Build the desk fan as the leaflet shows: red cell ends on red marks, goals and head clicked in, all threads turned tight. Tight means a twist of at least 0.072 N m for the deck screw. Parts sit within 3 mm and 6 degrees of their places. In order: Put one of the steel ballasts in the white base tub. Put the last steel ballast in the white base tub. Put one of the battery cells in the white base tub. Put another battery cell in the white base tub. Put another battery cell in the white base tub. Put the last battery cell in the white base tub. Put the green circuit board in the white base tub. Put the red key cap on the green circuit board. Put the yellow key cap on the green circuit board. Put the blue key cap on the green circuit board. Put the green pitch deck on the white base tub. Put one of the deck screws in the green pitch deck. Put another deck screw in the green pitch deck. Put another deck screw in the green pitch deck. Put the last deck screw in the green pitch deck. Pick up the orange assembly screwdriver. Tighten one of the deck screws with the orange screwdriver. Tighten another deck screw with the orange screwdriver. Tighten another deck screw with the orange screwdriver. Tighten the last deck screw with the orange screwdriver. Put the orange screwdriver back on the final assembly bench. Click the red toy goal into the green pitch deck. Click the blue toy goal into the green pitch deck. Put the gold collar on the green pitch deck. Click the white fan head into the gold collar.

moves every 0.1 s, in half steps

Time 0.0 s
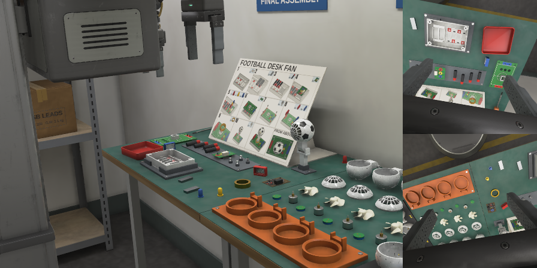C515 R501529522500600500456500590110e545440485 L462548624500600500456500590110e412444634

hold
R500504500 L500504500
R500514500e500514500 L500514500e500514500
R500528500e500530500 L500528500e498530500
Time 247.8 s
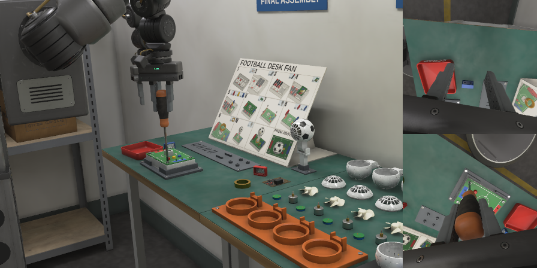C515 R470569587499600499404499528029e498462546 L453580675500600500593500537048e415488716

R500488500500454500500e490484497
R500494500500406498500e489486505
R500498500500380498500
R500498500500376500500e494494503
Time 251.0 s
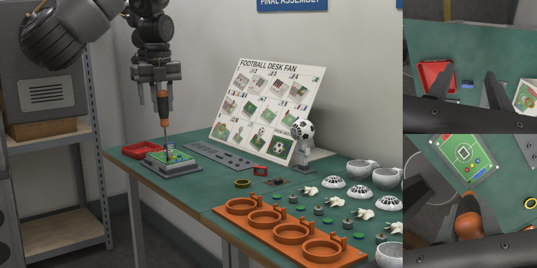C515 R471569587501600501600499496029e496459547 L453580675500600500593500537048e415488716

R500506500500628500500e501506504
R502506500500626500500
R502506500502628500500e499504504
R500506500502626500500
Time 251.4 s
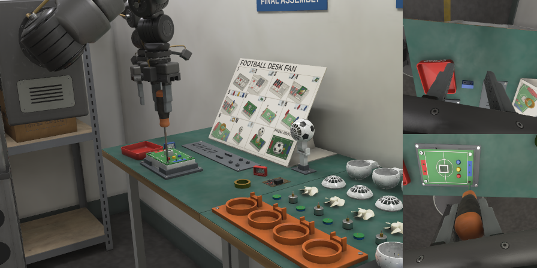C515 R471569587501600500562499422029e496459547 L453580675500600500593500537048e415488716

R500506500502628500500
R500506500500626500500e504506502
R502506500500628500500
R500506500500628500500
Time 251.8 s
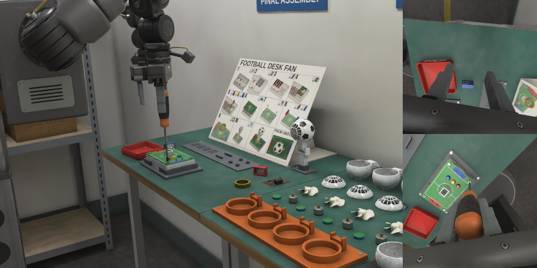C515 R470569587500600499481499402029e496460547 L453580675500600500593500537048e415488716

R500506500500630500500e506508501
R500506500500628500500
R502506500500628500500
R500506500500626500500e506508499
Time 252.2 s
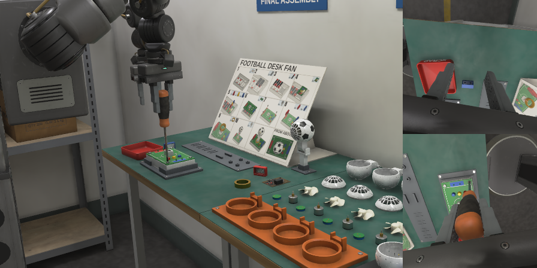C515 R470569587500600499412499452029e497461547 L453580675500600500593500537048e415488716

R502506500500628500500
R500504500500620500500
R500496498500580500500e501498494
R500488498502528500500
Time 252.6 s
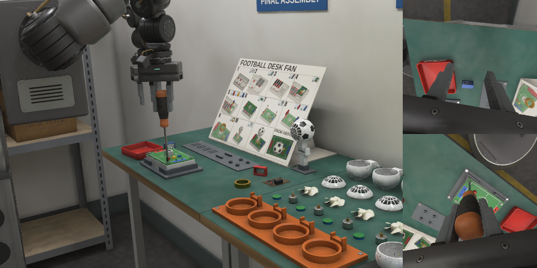C515 R470569587499600499403499525029e498462546 L453580675500600500593500537048e415488716

R502488500500460500500
R500494500500408498500
R500498500500380498500e493494507
R500500500500376500500
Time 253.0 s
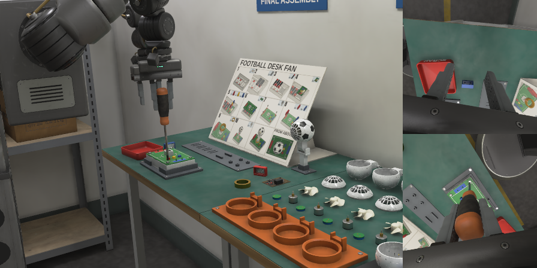C515 R471567587500600499403500477029e497460545 L453580675500600500593500537048e415488716

R500500500500374500500e491492505
R500500498500376500500
R500498498500374498500
R500498500500376498500e494494503
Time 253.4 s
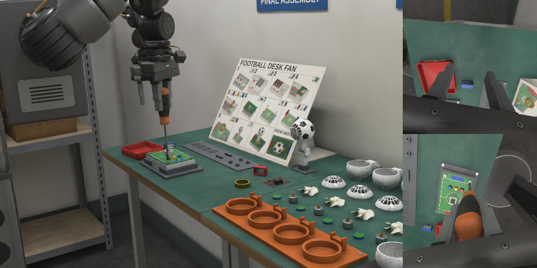C515 R471567587501600499455500411029e496459546 L453580675500600500593500537048e415488716

R500500500500374500500
R500500500500376500500
R500500500500376500500e496496499
R500500500500374498500
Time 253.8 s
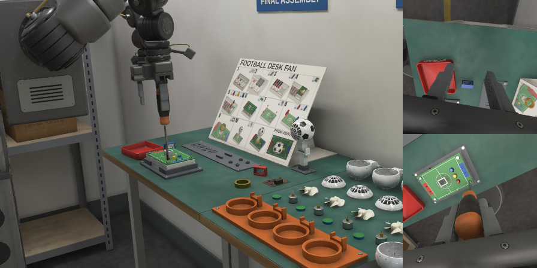C515 R471567587501600500539500408029e496459546 L453580675500600500593500537048e415488716

R500500500500374498500
R498498500500374500500e498498498
R500498500500374500500
R500498500500374500500
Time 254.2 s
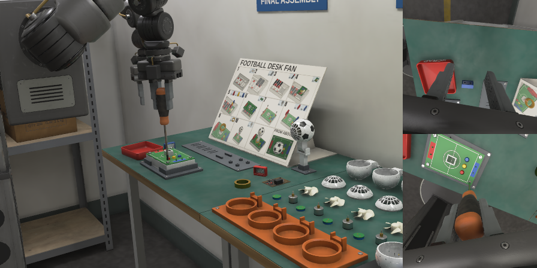C515 R471567587501600501595499470029e495458546 L453580675500600500593500537048e415488716

R500500500500374500500e500500498
R500500500500376500500
R500500500500376500500e496496499
R500500500500374498500
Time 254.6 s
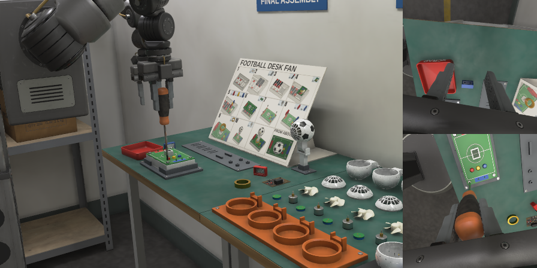C515 R471567588500600501584499554029e496458545 L453580675500600500593500537048e415488716

R500498498500374498500
R498498500500382500500e498498500
R500500500500422500500
R500500500500468500500
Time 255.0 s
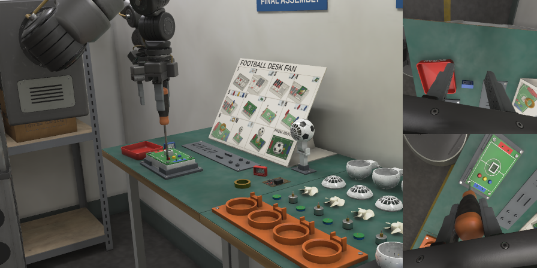C515 R471567588499600501525499597029e495457545 L453580675500600500593500537048e415488716

hold
hold
hold
R500508498
R500516498500510500500
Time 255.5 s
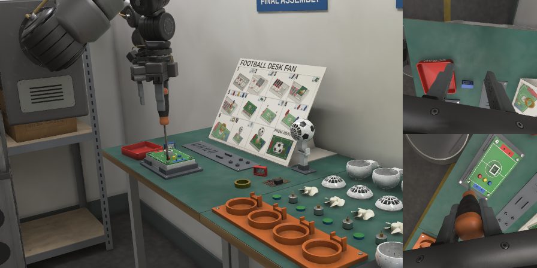C515 R471568587499600501522499598029e495458545 L453580675500600500593500537048e415488716

R500514500500548500500
R500506500500592500500
R500504500500618500500e499504506
R502504500500626500500
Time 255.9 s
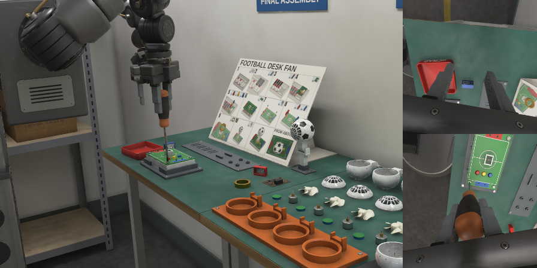C515 R470569587500600501567499574029e496459546 L453580675500600500593500537048e415488716

R502504500500628500500e499502506
R500504500500626500500
R500504500500626500500e499502506
R500504500500626500500
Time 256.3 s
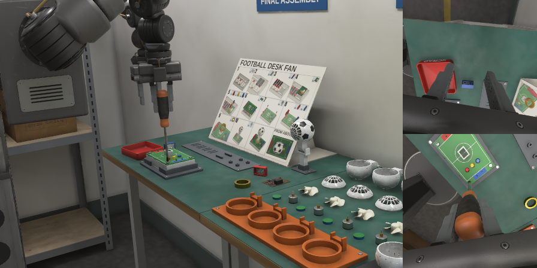C515 R471569587501600500600499496029e496459547 L453580675500600500593500537048e415488716

R500504500502626500500
R500504498502628498500e499504504
R500504500502628500500
R502504500500628500500e499504504
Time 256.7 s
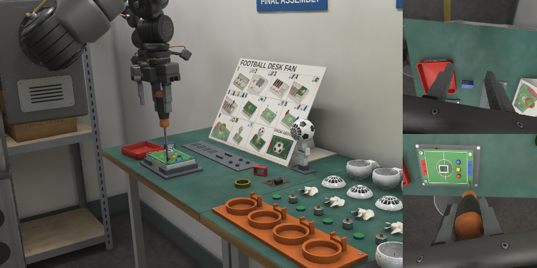C515 R470569587501600500562499421029e496460547 L453580675500600500593500537048e415488716

R502504500500626500500
R502504500500626500500e502504502
R500504500500628498500
R500504500500628498500
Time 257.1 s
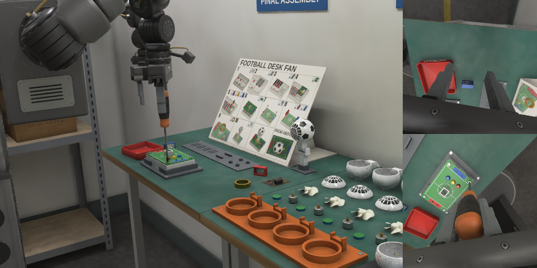C515 R471569587500600499479499402029e497460547 L453580675500600500593500537048e415488716

R500504500500626498500e504506501
R502504500500626500500
R502504498500628500500e504504499
R502506498500626500500
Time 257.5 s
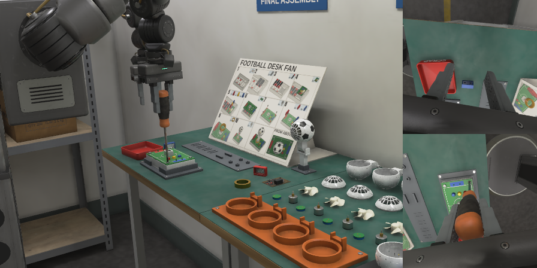C515 R470569587500600499412499452029e498461547 L453580675500600500593500537048e415488716

R502504498500628500500e504506499
R500504500500618500500
R500496500500580500500
R500488500500528500500
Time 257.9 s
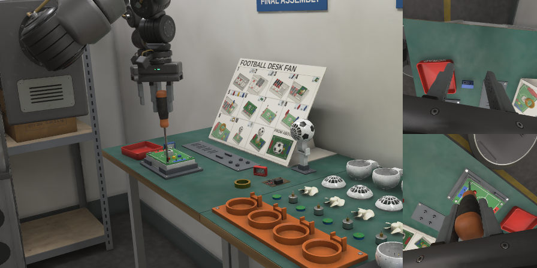C515 R470569587499600499403499525029e498462546 L453580675500600500593500537048e415488716

R502488498500464500500
R500494498500414498500e492488501
R500498500500388498500
R500500500500384500500
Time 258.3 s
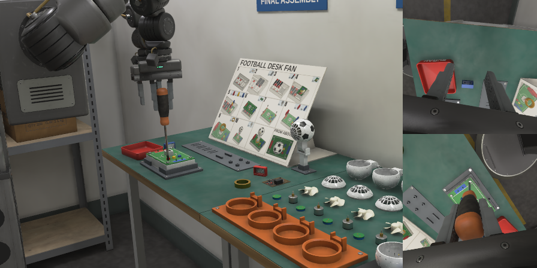C515 R471567587500600499402500480029e497460545 L453580675500600500593500537048e415488716

R500500500500386500500e494494503
R500500500500386500500
R500498500500384498500
R500498500500384500500e496496501
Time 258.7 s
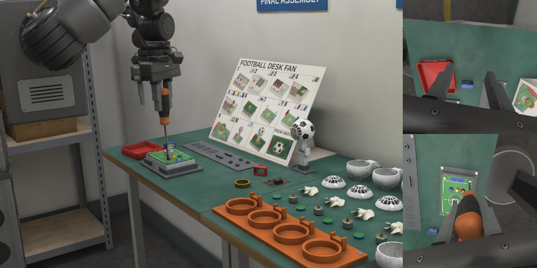C515 R471567587500600499446500416029e497460546 L453580675500600500593500537048e415488716

R500500500500384500500
R500500500500386500500
R500500500500386498500e496496501
R500498498500384498500
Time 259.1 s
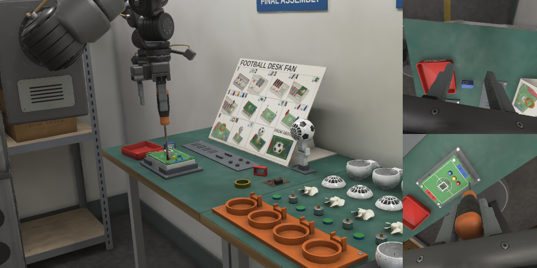C515 R471567587501600500523500403029e496459546 L453580675500600500593500537048e415488716

R500498498500384500500e494496499
R498500500500384500500
R500500500500384500500
R500502500500392500500e498498500
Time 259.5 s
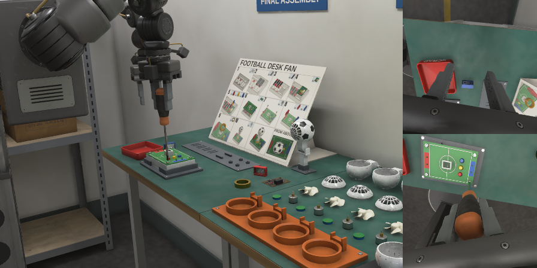C515 R471567587501600501586499449029e496459546 L453580675500600500593500537048e415488716

R500508500500428500500
R500514500500476500500
R500512500500530500500
R500506500500570500500
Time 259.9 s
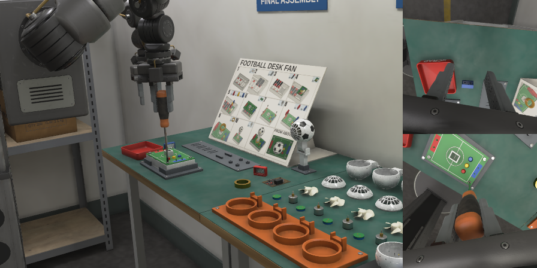C515 R471569587501600501595499470029e496459547 L453580675500600500593500537048e415488716

R500504500500590500500
R500504500500596500500e499504504
R502504500500596500500
R500504500502594500500
